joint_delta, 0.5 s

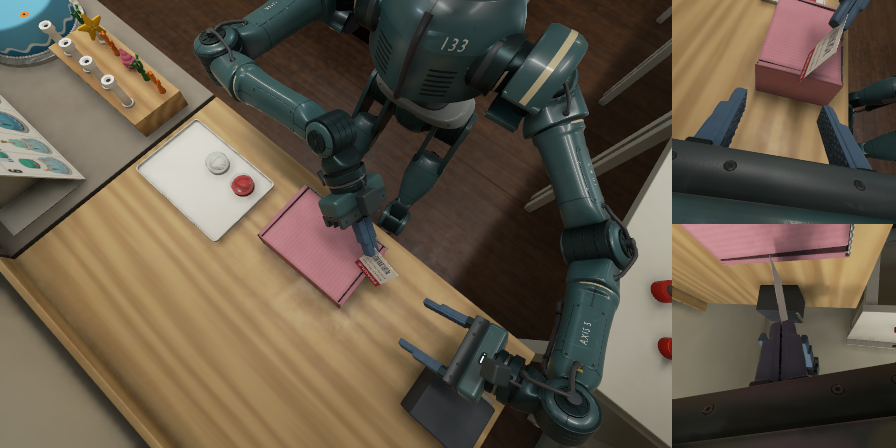R joints 87 15 -77 100 -112 55 3, 477 145 172, 36 70 -62, -93 21 -31, 0. L joints 69 52 -48 64 -55 95 -76, 535 287 162, 1 -85 -53, -100 1 -3, 70. Torso joints 335. Base. Camera 626 155 698, -27 -16 -95, -59 81 3

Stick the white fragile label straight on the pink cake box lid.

R490542507526510472445501 L499501500504500498502460 B500500500
